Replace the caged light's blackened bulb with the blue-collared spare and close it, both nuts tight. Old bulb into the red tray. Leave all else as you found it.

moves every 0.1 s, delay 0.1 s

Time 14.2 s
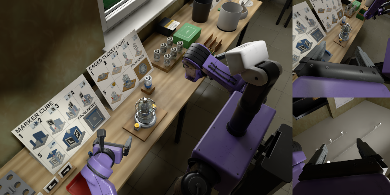C551 R603710483587451501506513599094e551663442 L470700368515554583598500482094e501699254

R447538485466485520500e512476492
R449531478469485516500e511478492
R456525470473485513500e510481492
R465519463478485509500e509484492
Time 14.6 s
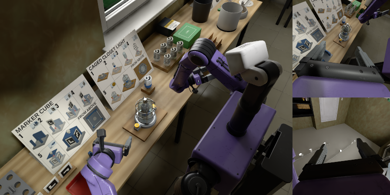C551 R586721477593475529485545588094e554656439 L470700368515554583598500482094e501699254

R475514458482485506500e508486492
R484509457486486504500e507488493
R491505459489487503500e506490494
R495503463492488502500e505491494
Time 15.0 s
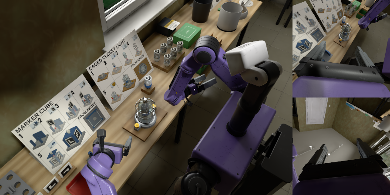C551 R579725464588488547468558575094e557651437 L470700368515554583598500482094e501699254

R498501468493489502500e505493495
R499500473495491501500e504494496
R500499477496492501500
R501498482497494501500
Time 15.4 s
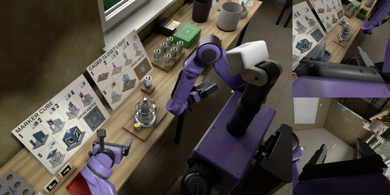C551 R578725455582493557459562566094e558649435 L470700367515554583598500482094e501699254

R501498487497495501500
R501499492
R501500496499498500500
hold
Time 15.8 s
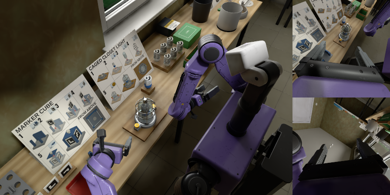C551 R578724451579496561455563563094e559648434 L470700368515554583598500482094e501699254

R500500500
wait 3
R500501499499501500500
R499504498496501501500
R498508496492502503500
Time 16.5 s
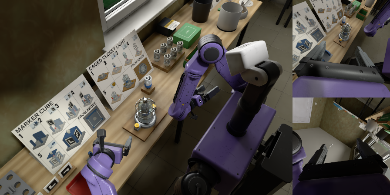C551 R578724451579496561455564563094e559648435 L470700368515554583598500482094e501699254

R496512494488503505500
R494515491484504507500
R491517488480505510500
R488519485477506512500e519505541
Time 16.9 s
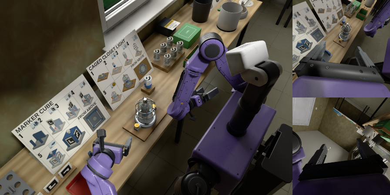C551 R576729449581511558453570554094e562648441 L470700368515554583598500482094e501699254

R486519482474508514500e523508547
R483519480471509516500e528512552
R478517479468511519500e533515554
R474513478466513521500e539520555
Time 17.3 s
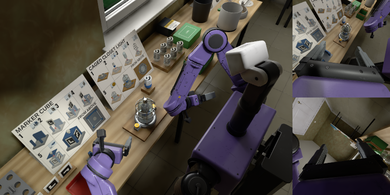C551 R572734443582536546446575539094e569652457 L470700367515554583598500482094e501699254

R470508478465515524500e545524555
R466502481465517526500e551529553
R463495485466520528500e556533550
R461488492466522530500e562537546
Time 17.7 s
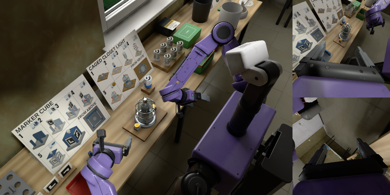C551 R562737437573567514431570521094e584660473 L470700367515554583598500482094e501699254

R460481501468524531500e567540540
R461475511470526532500e571542533
R464470522472528533500e573544524
R469465533475530533500e575544516
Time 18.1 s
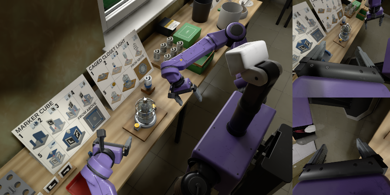C551 R549731437544585471416550520094e605672484 L470700368515554583598500482094e501699254

R475463543477531532500e574542507
R483462552480532530500e572541499
R492463559483532529500e569537491
R501464564487532527500e566535485
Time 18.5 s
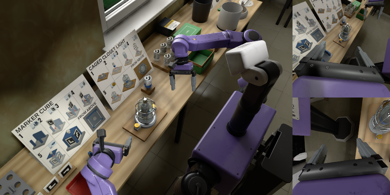C551 R542719450499582443412527540094e628685485 L470700368515554583598500482094e501699254

R509465565489531525500
R516468564492530522500
R522471561493528520500
R525475556495525517500e543519474 Le499500500
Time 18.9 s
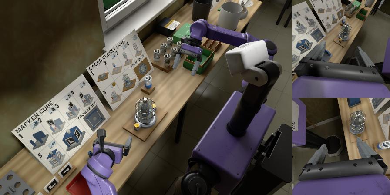C551 R544709470458569441425510566094e647695479 L470700368515554583598500482094e501699254

R527479550497522515500e537515475
R526483542498519512500e531511477
R524486534499516509500e525509480
R519489525499512506500e518506484 Le499498499
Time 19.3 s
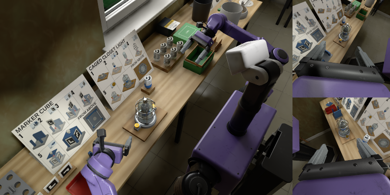C551 R553702486434558452442502582094e657699471 L470700368515554583598500482094e501699254

R513492517500508504500
R507496509500505502500
hold
hold
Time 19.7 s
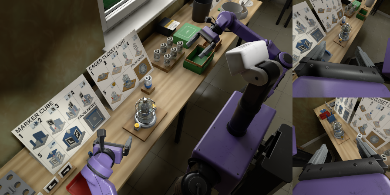C551 R557700491428555458450500587094e660700468 L470700368515554583598500482094e501698254

hold
hold
R500503500e500503500 L500503500e500503500
R500509500e500510500 L500510500e500509500
R500519500e500518500 L500519500e500518500
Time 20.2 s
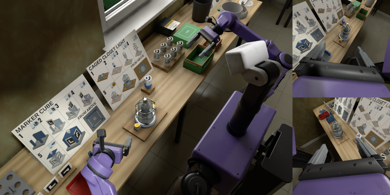C551 R557700491427555459450500587094e660701468 L470700368515554583598500482094e501699254

R500528500e501525499 L500528500e501525500
R500534500e501529499 L500533500e502528499
R500534500e501530499 L500534500e501529499
R500532500e500531500 L500532500e501530500
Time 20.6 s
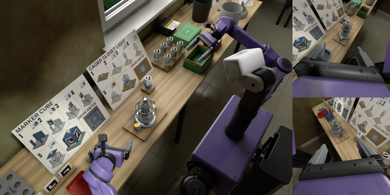C551 R557710491427555459450500587094e661709468 L470710368515554583598500482094e501707253

R500530500e500530500 L500531500e500531500
R500529500e500530500 L500529500e499530500
R500529500e500530500 L500530500e499530500
R500527500e499530501 L500527500e499530501
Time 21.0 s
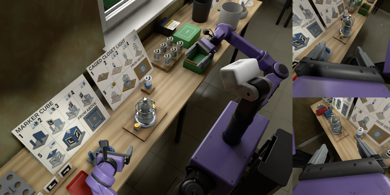C551 R557719491427555459450500587094e661718468 L470720368515554583598500482094e501717253

R500522500e498528502 L500522500e498528501
Le498519501
hold
hold
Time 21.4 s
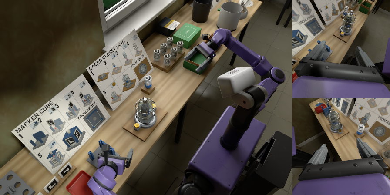C551 R557725492427555459450500587094e660725468 L470725368515554583598500482094e501724254

hold
R495505497500499500496 L501505508500504500496
R488511493500498500487 L500511517500509500487
R476521486500496500500 L500521533500517500500
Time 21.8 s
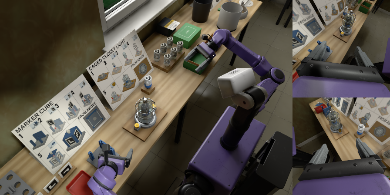C551 R555726490428555458450500586081e660725469 L470727370519554582597500477081e499723255

R465529481500495500490 L499529546500524500490
R458535476500494500500 L499535556500530500500
R454539474499494500490 L499538560500533500491
R453541472499494501500 L500538561500534500500
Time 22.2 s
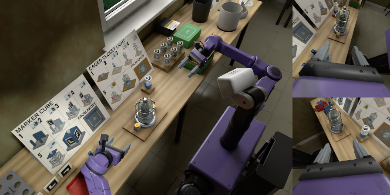C551 R544736484430555454445500583061e655724473 L469735385541554573587500452062e481720269

R453541472500494501491 L500539561500533500491
R454540471500494501500 L500539560500533500500
R454540471500495500494 L500539559500532500493e464509594
R456540471500495500500 L504539555500529500500
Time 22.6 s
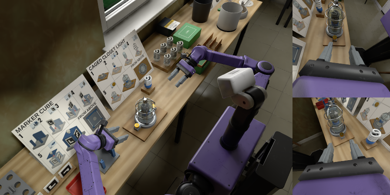C551 R529748475433554449439500579046e646722479 L469747403564555554564499423046e465720296

R459540471500496500497 L509539551500524500497
R463539471 L517539544501518500500
R467536472 L523538538501512500500
R474529476 L523533528501507501500
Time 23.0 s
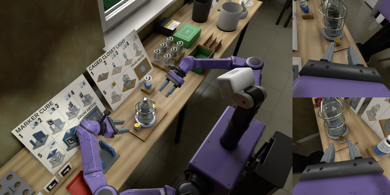C551 R517761467436554446436501577043e635721484 L473760418576554537545499410043e462724320

R481521482 L519526519500503501500
R489513489 L512515511
hold
hold
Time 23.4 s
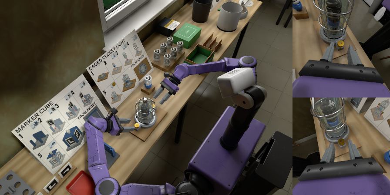C551 R512766462436554446436500577043e630721486 L478766423576555535542500409043e463727325

hold
hold
hold
R497502498500502500497 L503502501500503500497
R494505495500505500500e499503501 L507504503500506500495
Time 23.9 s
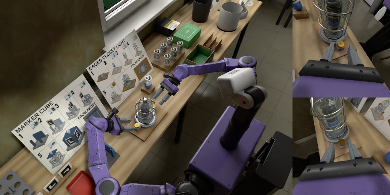C551 R512766462435554447437500577040e630721486 L479766423576555535542500409040e463727325

R490509491500509500500e498505502 L513508505500511500500
R487511489500512500497 L516510507500514500500
R487511489500512500500 L516510507500515500500
R488509490500510500497 L514508506500514500496
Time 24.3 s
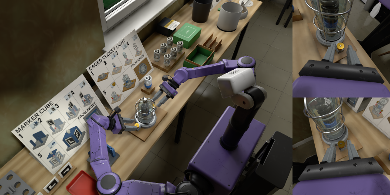C551 R508769459430555454445500584037e629722486 L483769425580555525529500404038e464728332

R489507491 L512507504500516500500
R490505493500504501466 L512505503500518500466
R493504495 L509504502500515500500
L509503501500510499500
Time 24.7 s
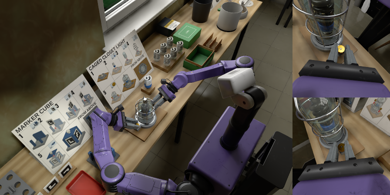C551 R506771457427554458450500587023e627722487 L485770426583555511513500401023e466727342

R495503496500500500500
R495504496500499500500 L509503501500501499500
R495504496500493500500 L509504502500495499500
R495504496500485500500 L508504502500487499500
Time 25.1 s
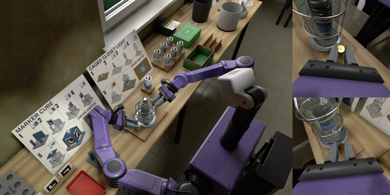C551 R506771457429555456448500585023e627722487 L485770426582556510513500401023e466727343

R496504495500476500500 L508504503500477498500
R497504494500469501500 L507504504500470498500
R497504494499464501500 L506504504500465498500
R498504494499462501500 L504504504499463498500
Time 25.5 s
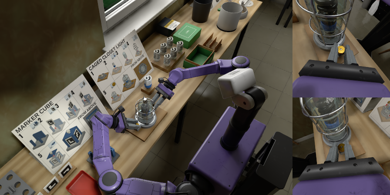C551 R506771457444556439427500568023e619724488 L485771427577555532538501408023e463730328

R498504493499461501500 L503504505499462499500
R499503493499463502500 L503503505499463499500
R499503494499467502500 L502503505500466499500
R499503494498472501510 L502503504501472499510
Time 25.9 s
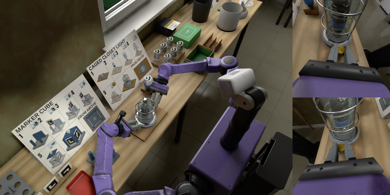C551 R506771457472556422406500533023e603724489 L485771427558555560572500430023e463731312

R499503494498481501508 L502502504501482499508
hold
hold
R501499500500500500500
